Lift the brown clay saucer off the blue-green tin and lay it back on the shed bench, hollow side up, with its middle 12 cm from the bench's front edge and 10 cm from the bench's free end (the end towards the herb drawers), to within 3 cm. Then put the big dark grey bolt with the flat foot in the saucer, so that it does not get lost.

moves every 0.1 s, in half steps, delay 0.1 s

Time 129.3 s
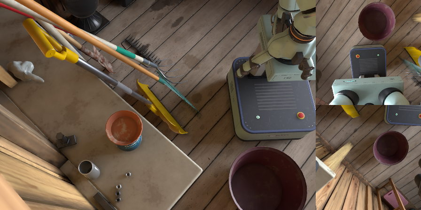C568 R582680345500600500600500504152t500408677i515590678m485590678e599639428 L685674311500600500400500496152t500592677i515409678m485409678e719652377

hold
R489502499500502500500
R473504496498504501500
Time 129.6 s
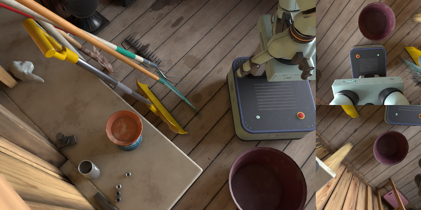C568 R582680345500600500600500504152t500408677i515590678m485590678e599639428 L685674311500600500400500496152t500592677i515409678m485409678e719652377

R448510489496508501500
R424514486494512502500
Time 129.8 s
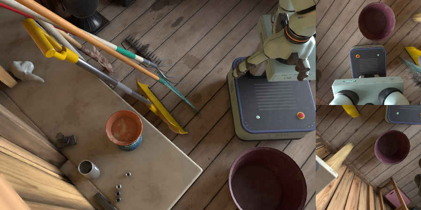C568 R579681345500600499600500502152t500408677i515590678m485590678e599639427 L685674311500600500400500496152t500592677i515409678m485409678e719652377

R407518484492516502500
R397520480491522505500
